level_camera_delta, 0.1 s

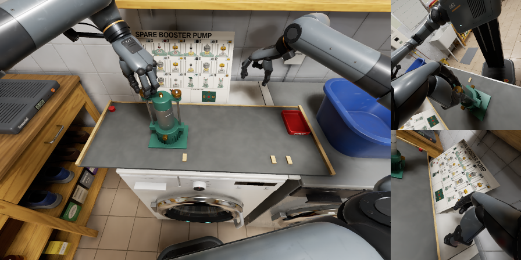R 228 381 559, 1 100 0, -74 1 68, 67, tips 16 5 124, 27 88 125, 6 89 125, -13 41 67. L -151 308 392, -1 100 -1, -82 0 57, 18, tips 23 -29 123, 25 -65 125, 6 -63 124, -13 -42 57. Base. Head -12 52. Camera 546, 0 78 62, 100 0 0

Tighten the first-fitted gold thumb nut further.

R500500500500500500501t500499500i500500500m500500500r500500500 L499500499500501500503t500502500i500498500m500497500r500500500
